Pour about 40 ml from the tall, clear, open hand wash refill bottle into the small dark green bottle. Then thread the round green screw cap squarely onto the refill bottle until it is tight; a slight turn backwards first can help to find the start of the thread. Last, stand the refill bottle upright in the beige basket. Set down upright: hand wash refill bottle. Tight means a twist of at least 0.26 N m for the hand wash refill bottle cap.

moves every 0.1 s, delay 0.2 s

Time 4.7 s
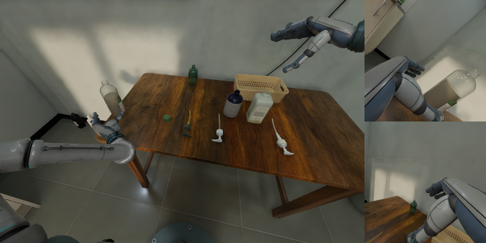C548 R572539354439574528483453587093t515490622i521603619m504605623r487605619l472602598e620552243 L419606359493503600600500507093t515510622i521397619m504395623r487394619l472398598e390559277

L501497532t500489500i500511503m500512500r500511500
L500499538t500489500i500510502m500512500r500511500l500505503
L499500533t500498500i500498500m500501500r500505500l500504502
L499500523t500486500i500505501m500504500r500506500l501506502
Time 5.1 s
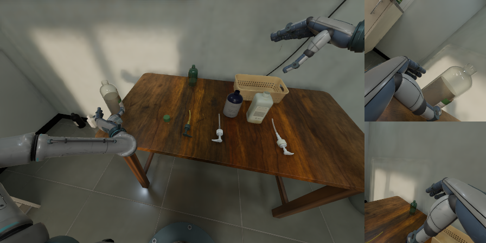C548 R572539354439574528483454587093t515490622i521603619m504605623r487605619l472602598e620552243 L419605367493503600600500507079t515500622i521406622m504406623r488405620l472405602e392559281

L499499512t500498500m500504500r500503500l500502501
Lt500499500i500504501m500500499r500499500l500503501
L500500500t500493500i500504501m500502500r500501500l500503501
Lt502473496i499512501m500506500r500503500
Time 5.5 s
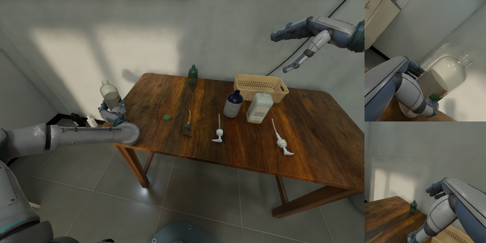C548 R572539354439574528483454587093t515490622i521603619m504605623r487605619l472602598e620552243 L419605378493504600600500507066t515492622i521411623m504411623r488412620l472411604e396560285

Lt503458489i499521500m500512499r500505500
Lt503463491i499519500m500511499r500505500
Lt502467492i500520500m500512499l500503501
Lt502471494i500518500m500511499r500504500
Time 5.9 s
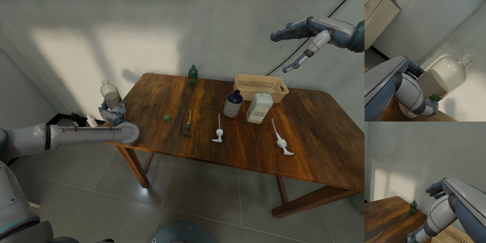C548 R572539354439574528483453587093t515490622i521603619m504605623r487605619l472602598e620552243 L419605378493504600600500507063t515490622i521412623m504411623r487412620l472413605e396560285

Lt501476495i500515500m500509499
Lt501481497i500511501m500507499r500503500
Lt500486499i500508501m500505500r500502500
Lt500490499i500506501m500504500r500501500
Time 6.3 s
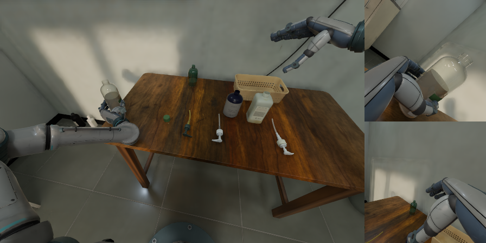C548 R572539354439574528483454587093t515490622i521603619m504605623r487605619l472602598e620552243 L419605378493504600600500507063t515490622i521412623m504412623r487413620l472416606e396560285

Lt500492499i500504500m500503500
hold
Lt500492500i500502500m500507500
Lt502482500i500510501m500514500
hold
Li500508501m500512500
hold
